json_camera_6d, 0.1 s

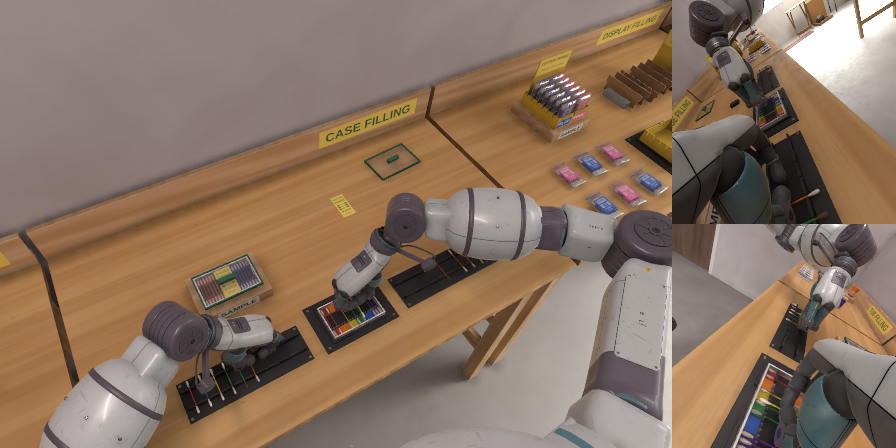R 44 181 1123, -2 63 77, -89 34 -29, 0, tips 24 50 133, 28 65 135, 9 55 79. L -168 281 1036, -2 62 78, -82 43 -37, 0, tips 24 -44 133, 27 -72 135, 9 -54 93. Base. Camera 1025, 3 -62 -79
{"right": {"position": [0.044, 0.181, 1.123], "rotation": [0.447, 0.697, -0.561, -0.895, 0.337, -0.294], "gripper": 0.000, "thumb": [0.024, 0.050, 0.133], "index": [0.028, 0.065, 0.135], "middle": [0.009, 0.055, 0.079]}, "left": {"position": [-0.168, 0.281, 1.036], "rotation": [0.570, 0.651, -0.501, -0.821, 0.434, -0.370], "gripper": 0.000, "thumb": [0.024, -0.044, 0.133], "index": [0.027, -0.072, 0.135], "middle": [0.009, -0.054, 0.093]}, "base": [0.000, 0.000, 0.000]}

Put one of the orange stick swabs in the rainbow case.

{"right": {"position": [0.030, 0.189, 1.119], "rotation": [0.446, 0.698, -0.560, -0.895, 0.333, -0.298], "gripper": 0.000, "thumb": [0.025, 0.055, 0.131], "index": [0.029, 0.062, 0.133], "middle": [0.009, 0.055, 0.079]}, "left": {"position": [-0.179, 0.288, 1.033], "rotation": [0.569, 0.651, -0.502, -0.822, 0.431, -0.373], "gripper": 0.000, "thumb": [0.024, -0.044, 0.133], "index": [0.027, -0.071, 0.135], "middle": [0.009, -0.054, 0.092]}, "base": [0.000, 0.000, 0.000]}
